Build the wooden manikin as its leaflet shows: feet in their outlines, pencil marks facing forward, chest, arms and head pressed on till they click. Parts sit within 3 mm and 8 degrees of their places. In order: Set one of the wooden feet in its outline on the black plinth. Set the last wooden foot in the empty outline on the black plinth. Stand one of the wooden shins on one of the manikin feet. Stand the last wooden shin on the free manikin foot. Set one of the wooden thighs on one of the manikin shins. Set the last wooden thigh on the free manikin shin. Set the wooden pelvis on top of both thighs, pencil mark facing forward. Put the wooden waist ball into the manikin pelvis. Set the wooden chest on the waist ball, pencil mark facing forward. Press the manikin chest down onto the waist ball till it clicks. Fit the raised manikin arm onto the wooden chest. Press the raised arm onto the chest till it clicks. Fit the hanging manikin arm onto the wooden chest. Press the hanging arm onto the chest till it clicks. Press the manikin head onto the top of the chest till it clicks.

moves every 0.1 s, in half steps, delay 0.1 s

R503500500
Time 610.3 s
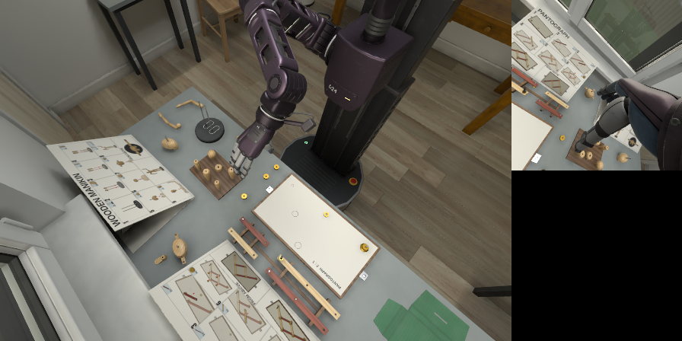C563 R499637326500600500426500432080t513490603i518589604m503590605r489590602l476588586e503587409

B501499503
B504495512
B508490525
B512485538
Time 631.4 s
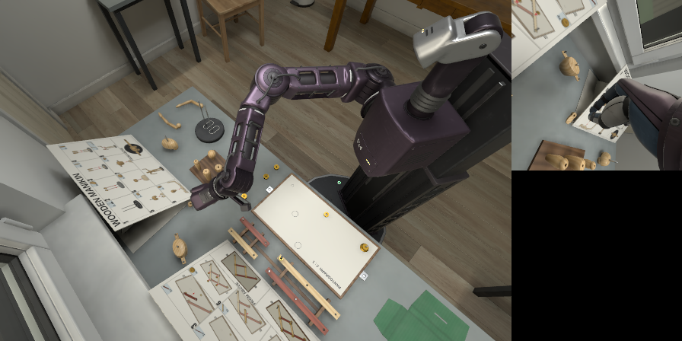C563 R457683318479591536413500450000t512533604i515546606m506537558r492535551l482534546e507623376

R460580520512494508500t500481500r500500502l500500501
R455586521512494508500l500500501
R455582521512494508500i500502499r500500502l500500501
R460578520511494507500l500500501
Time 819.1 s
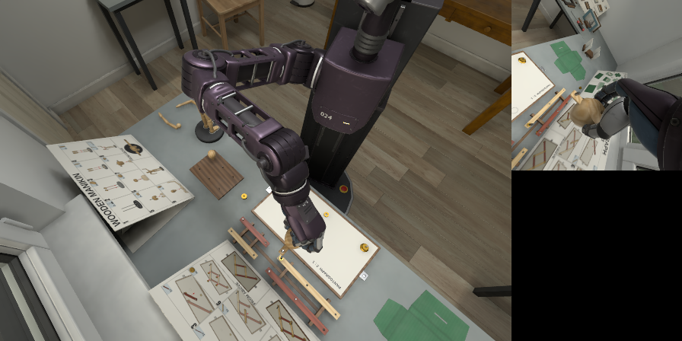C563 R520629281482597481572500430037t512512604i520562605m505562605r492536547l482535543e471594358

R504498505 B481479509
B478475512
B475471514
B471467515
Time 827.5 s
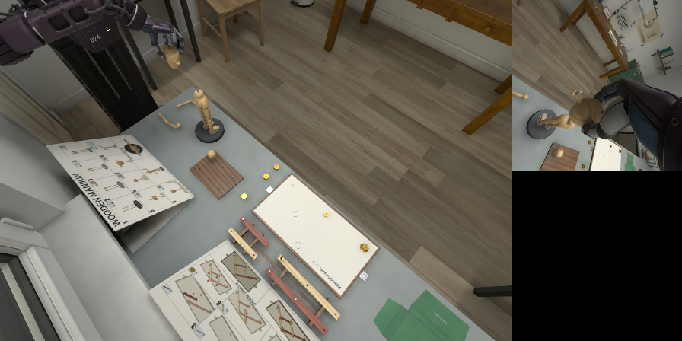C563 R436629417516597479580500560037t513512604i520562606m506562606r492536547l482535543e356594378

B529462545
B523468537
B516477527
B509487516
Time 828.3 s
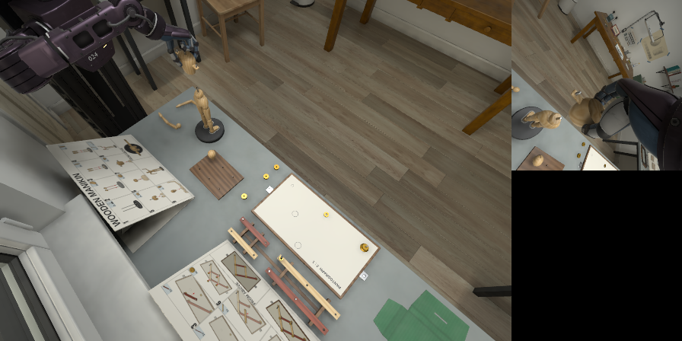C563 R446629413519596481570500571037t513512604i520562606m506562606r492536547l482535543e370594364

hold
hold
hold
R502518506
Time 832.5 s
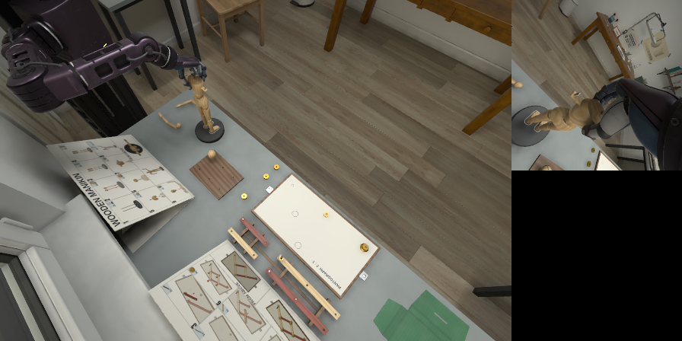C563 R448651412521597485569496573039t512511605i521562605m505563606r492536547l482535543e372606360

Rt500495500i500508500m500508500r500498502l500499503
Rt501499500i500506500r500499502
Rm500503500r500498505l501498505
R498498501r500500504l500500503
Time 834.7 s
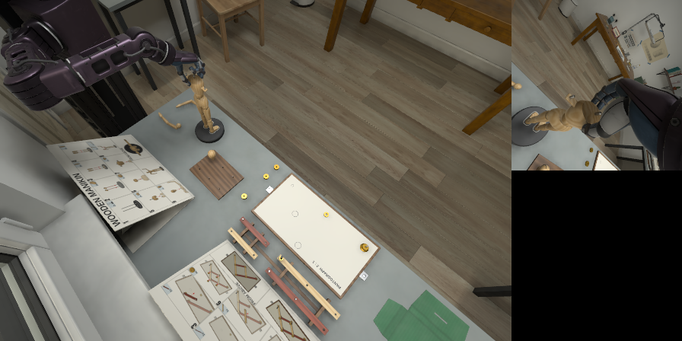C563 R448648412521597485569496573036t513512605i520561606m505560605r492534555l482533550e371605360

Rt502524494i499492498m500492497
Rt502521495i499491498m500491497r500500497l501500498
Rt502522495i499488498m500489497l501501498
Rr500500498
Rr500500498l500500498
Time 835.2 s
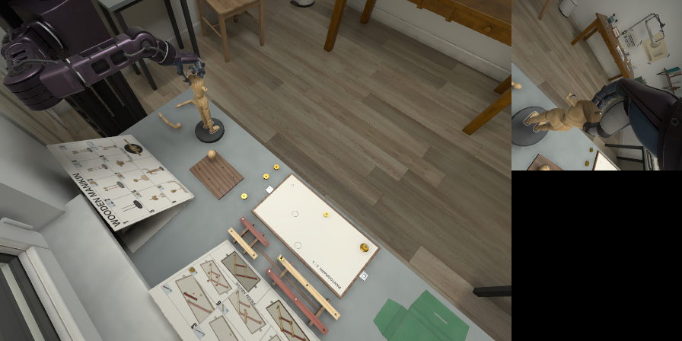C563 R448648412521597485569496573032t513516604i520561605m505560605r492534552l483533547e371605360

hold
Rr500500498l500500498
R500500503501504502500
R500502503501506502500r500500498l500501498
R500508503500506500500
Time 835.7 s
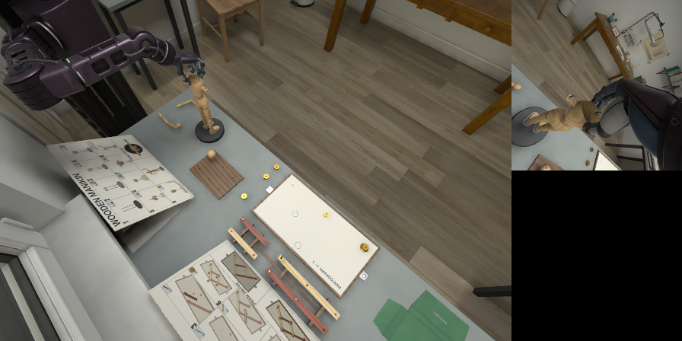C563 R448648412520597486570496571032t513515604i520561606m505560605r492534549l482533544e371605360

R500514503
R500518503r499501499l500501499
R501524502
R501528502
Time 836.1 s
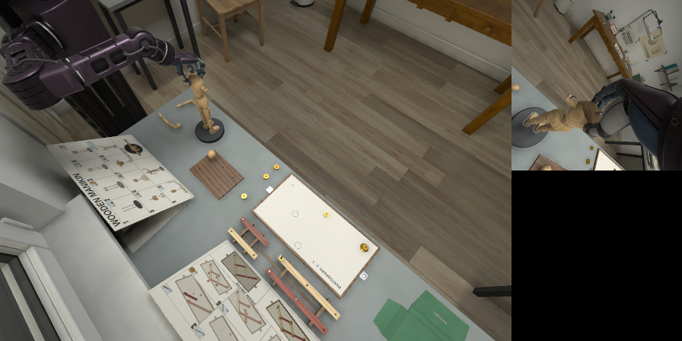C563 R447648412521597485571495570032t511515604i520560606m505560605r492534548l482534543e371605360

R500530500
R502532499r500501499
R503532500
R504532499
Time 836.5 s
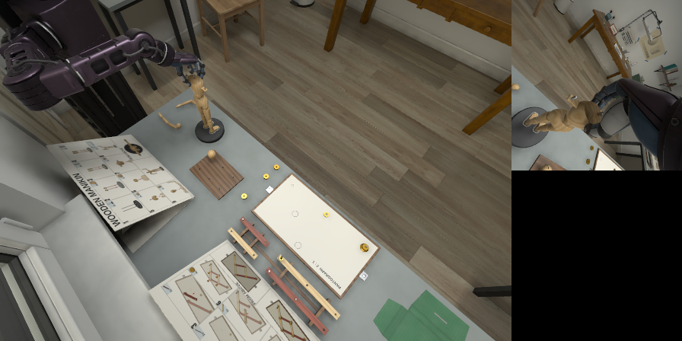C563 R447649412522596485571495570033t510514604i520561606m505561605r491535547l482535543e371606360

hold
R503520497
R503510497
R504500499
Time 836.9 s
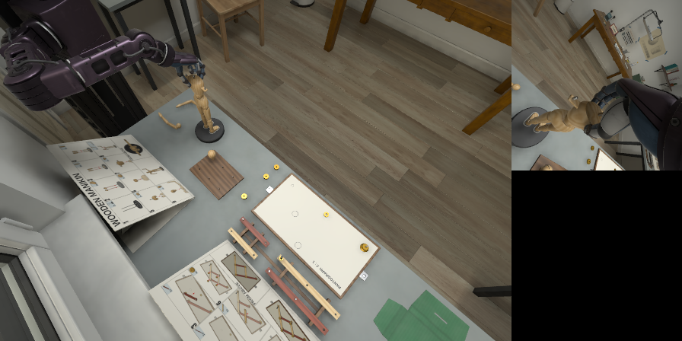C563 R447649412521597485571495570034t510514604i520560606m505561605r491536547l482535543e371606360

R503494500
R503494500
hold
Rt502523495r500501500
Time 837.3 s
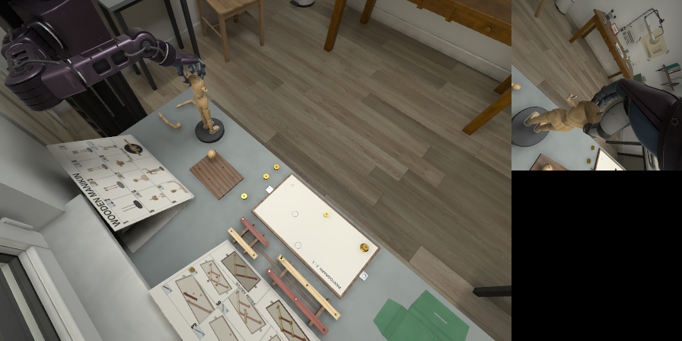C563 R448649412520597485571496570034t512514604i521561606m505561606r491536547l482535543e371605360

hold
hold
hold
Rt501512498i499494499m500494498
Rt501500500i500500501m500499500
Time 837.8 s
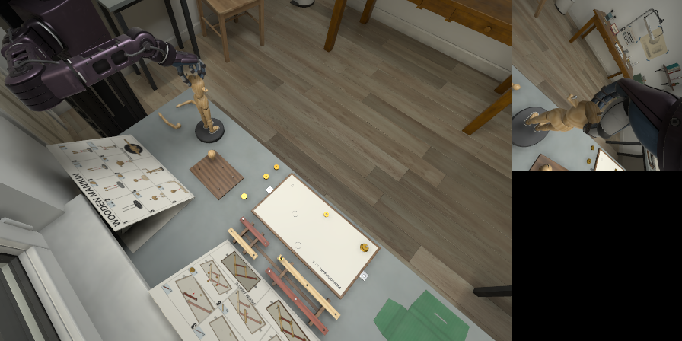C563 R448649412520597485571496570034t511514605i521561606m505561606r492536547l482535543e371605360

R498496501t500498500i500502500m500502500
Rt500496500i500504500m500504500
Rt500491500i500512499m500511500r500500501l500500501
R500500503t501493500i500510500r500497503l501498502
Rt501497499i499506499m500506499r500499503l500498504
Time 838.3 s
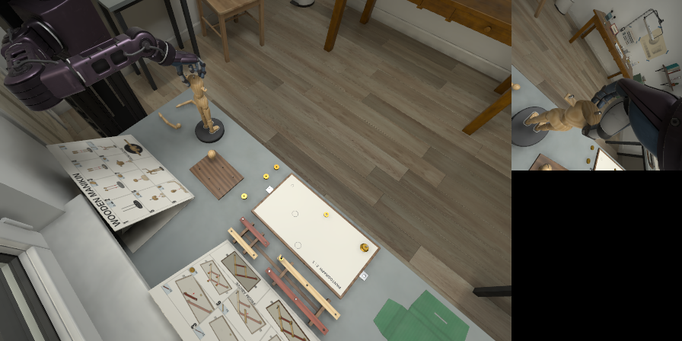C563 R448648412520597485571496570049t512507605i521569606m505569606r492536548l482535543e371605360

Rt501501500r500499506l500499503
Rl500500502
Rr500499504l500501503
R497492505i500499500r500500502
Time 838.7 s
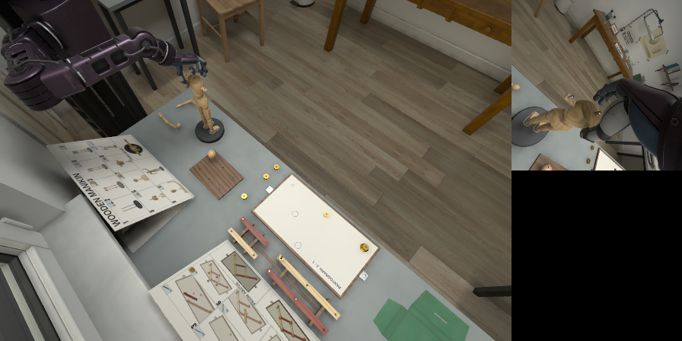C563 R448648412520597485571496570053t513506604i520572605m505572605r492534553l482533547e371605360

R494476508r500500501l500500501
R488456502l500500501
R483446485e478470495
R479442468
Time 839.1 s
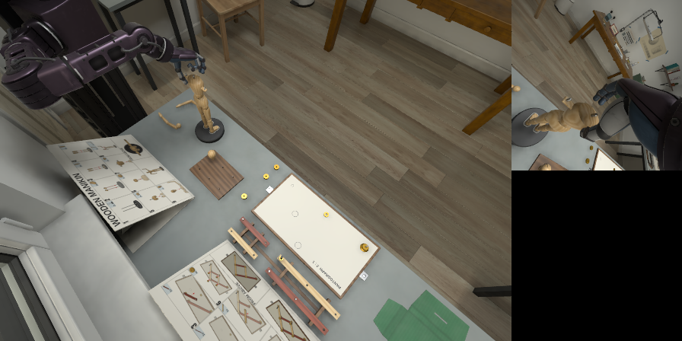C563 R447644412520597485571496570052t513507605i520571605m505572605r492534555l482534549e371603360

R478446454
R480452450l501499500
R483462457
R489474473
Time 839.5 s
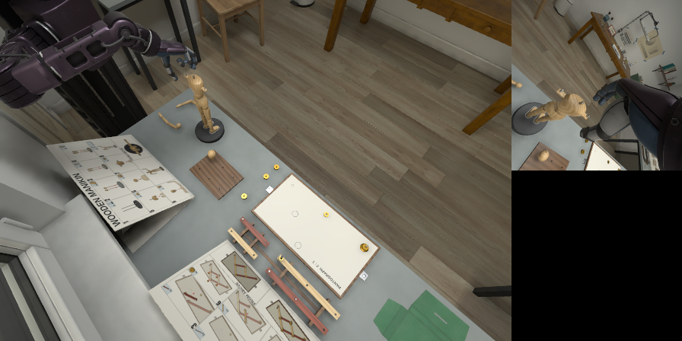C563 R443634404520597485571496570052t513507605i520571605m505572605r492534555l482533549e363600357

R494488489l500500501
R499496498
hold
hold
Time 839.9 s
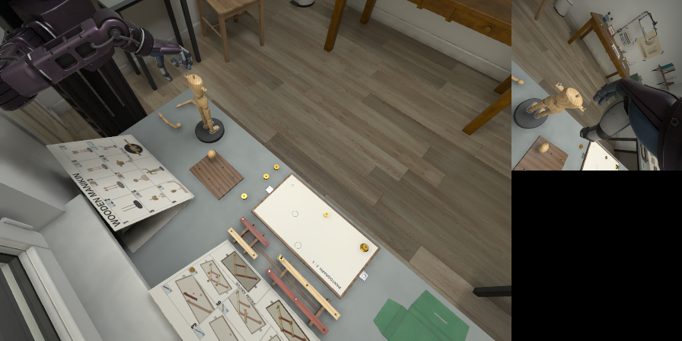C563 R441630400520597485571496570052t513507605i520571605m505572605r492534555l482533550e361599355

hold
B497505496
B491515490
B484527483
B479537477
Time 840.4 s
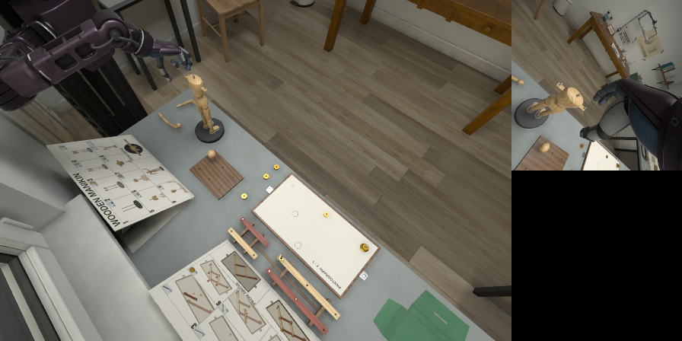C563 R440631400520597485572496569052t513507605i520571605m505572605r492534555l482533550e360599358

B474545471
B471551467
B468556463
B467558462
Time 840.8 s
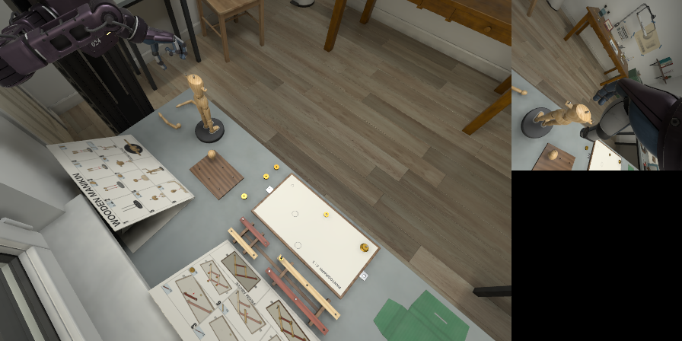C563 R433631415519597483578496562052t513507605i520571605m505572605r492534555l482533550e348599383

B467558463
B469555464
B472550467
B475543472
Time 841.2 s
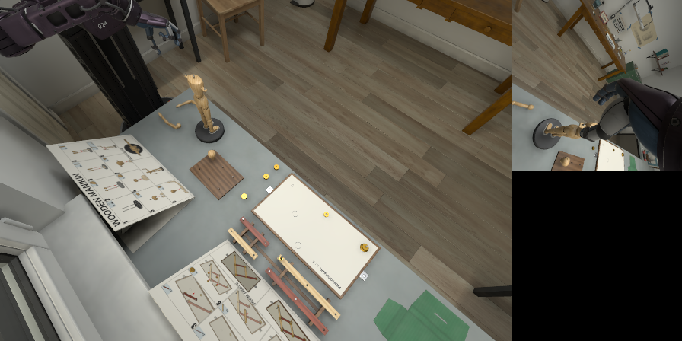C563 R428630430517597481584496555052t513507605i520571605m505572605r492534555l482533550e340599402

B480534478
B486524484
B492514491
hold
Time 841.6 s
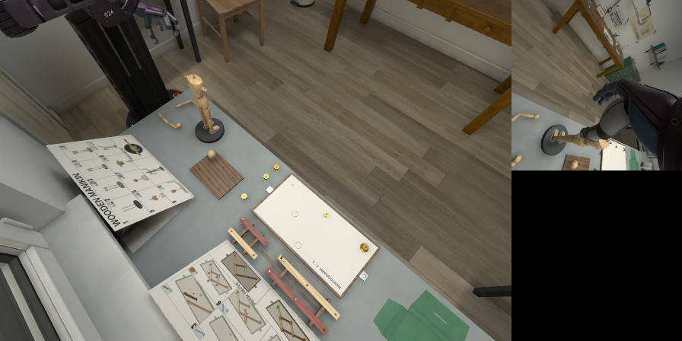C563 R424630442515597480587496548052t513507605i520571605m505572605r492534555l482533550e335599420

hold
hold
hold
hold
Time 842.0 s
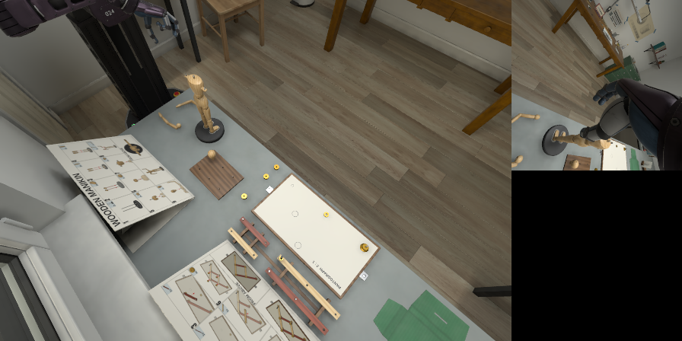C563 R424631441515597480588496548052t513507605i520571605m505572605r492534555l482533550e335599420

hold
B500503497
B500508491
B501515483
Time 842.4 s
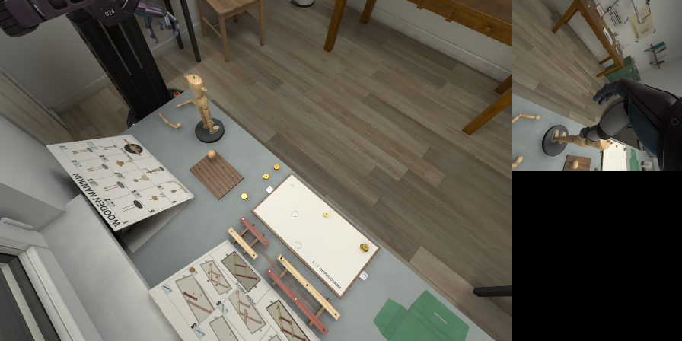C563 R424631441515597480588496548052t513507605i520571605m505572605r492534555l482533550e335599420

B501521477
B501526471
B502532464
B503538458
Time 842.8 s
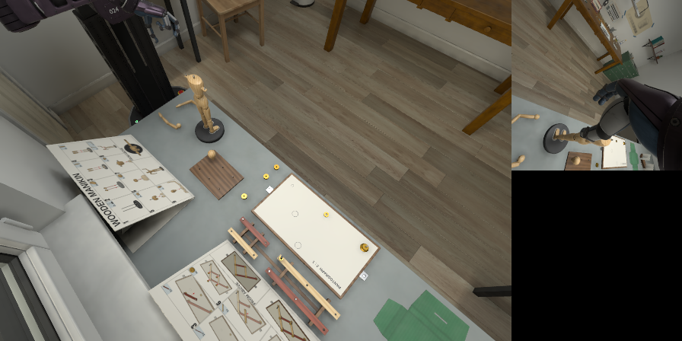C563 R424631441514597479590496542052t513507605i520571605m505572605r492534555l482533550e334599426

B503543452
B503548446
B504553441
B505557436
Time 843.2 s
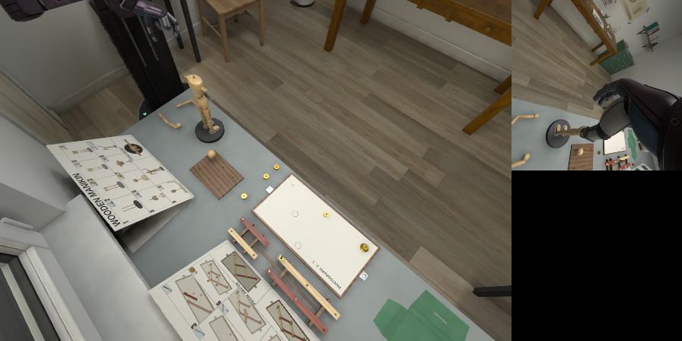C563 R424630441511597477596496528052t513507605i520571605m505572605r492534555l482533550e333599443

B505560432
B506564428
B506567425
B506570422
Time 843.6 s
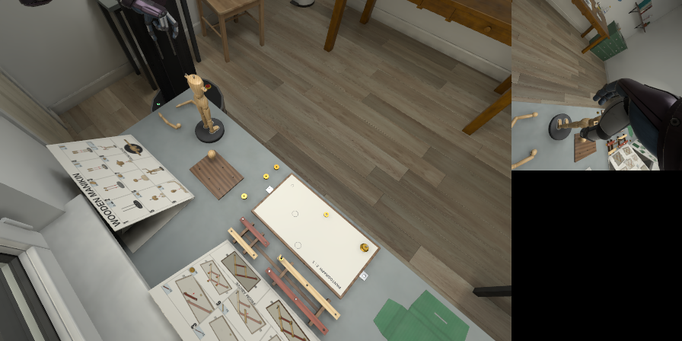C563 R423630442506597476600496508052t513507605i520571605m505572605r492534555l482533550e334599462

B507573419
B508574417
B508574417
B508576415
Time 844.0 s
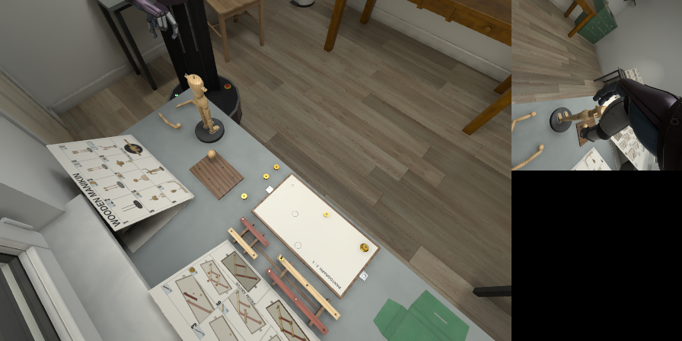C563 R424630443501597475599496487052t513507605i520571605m505572605r492534555l482533550e339599478

B507575415
B508576414
B507574417
B507573419
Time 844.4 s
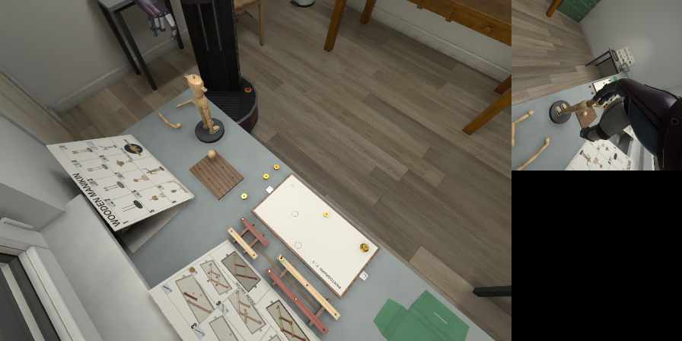C563 R423630443495597475593496463052t513507605i520571605m505572605r492534555l482533550e350599498

B507572420
B507570421
B506567424
B506564429
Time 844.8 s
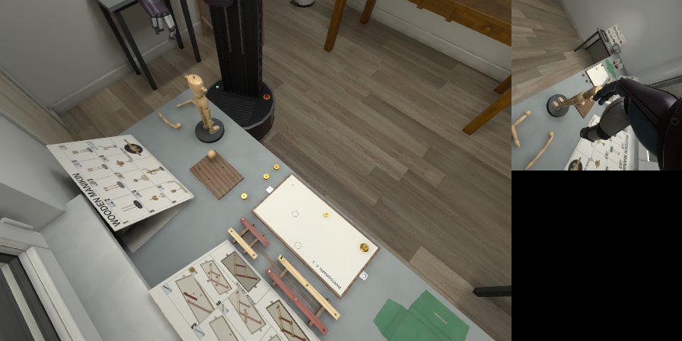C563 R423630443489597478581496442052t513507605i520571605m505572605r492534555l482533550e366599514

B506561433
B505557436
B504552442
B503547447
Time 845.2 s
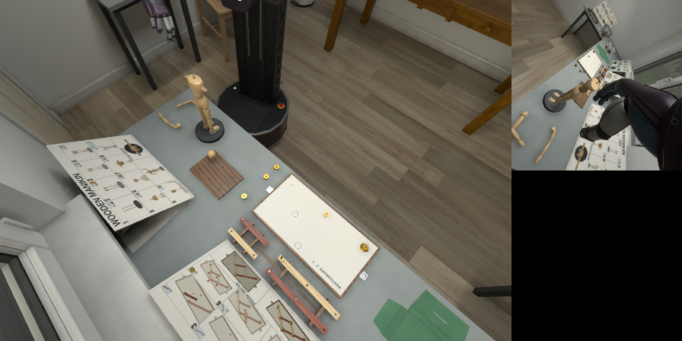C563 R423631443484597481566496425052t513507605i520571605m505572605r492534555l482533550e385599527

B503542453
B502538457
B502532464
B501526471
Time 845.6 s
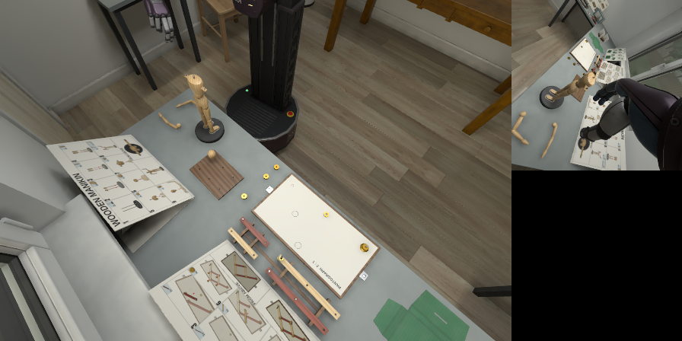C563 R423631444482597483557496418052t513507605i520571605m505572605r492534555l482533550e393599530

B501520477
B501515483
B501508491
hold
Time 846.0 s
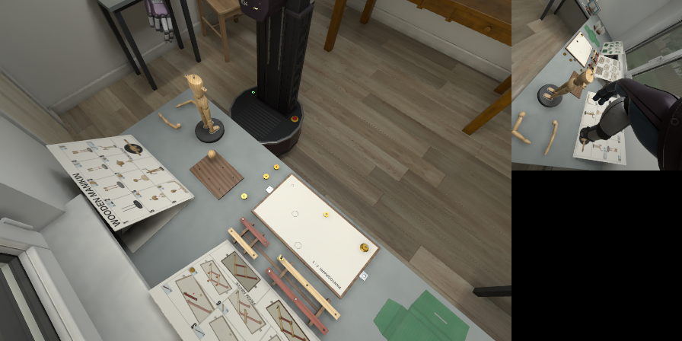C563 R423630444481597484550496414052t513507605i520571605m505572605r492534555l482533550e400599532

hold
hold
hold
hold
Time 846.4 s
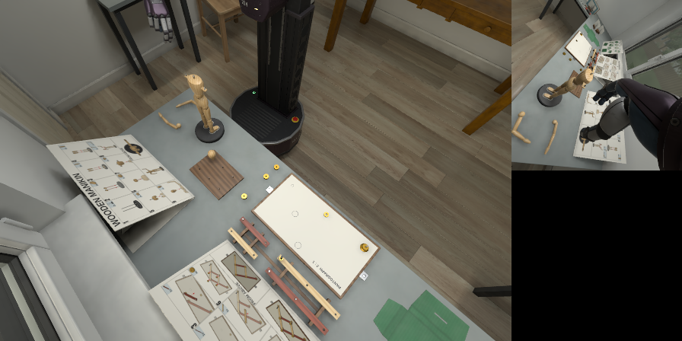C563 R423631444481597484550496414052t513507605i520571605m505572605r492534555l482533550e400599532

R501524502502500499500t500509500i500490500m500491500
R495550504503502497500t500511500i500488500m500488500
R489578506505502493500t500511500i500488500m500488500
R488596507505502493500t500504500i500495500m500495500
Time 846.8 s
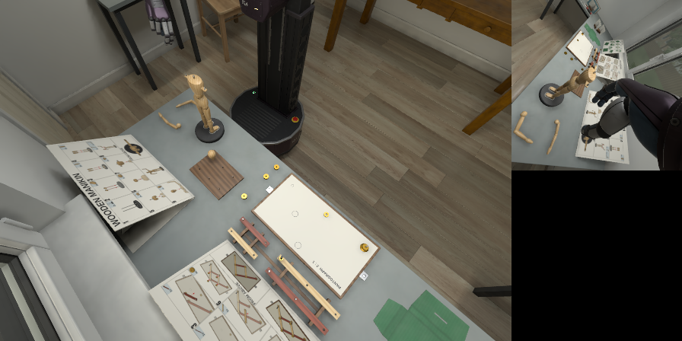C563 R423635444482597485550496413038t513513605i520564605m505565605r492534555l482533550e399602533

R488610510506502492500t500503500i500497500m500497500e485554513
R486614511506504492500t500501499i500499500m500499500e488552510
R486614511506504492500t500508498i500496499m500496499r500500499l500500499e491554505
R485616510506502492500t500504499i500498500m500499500r500499500e493558504
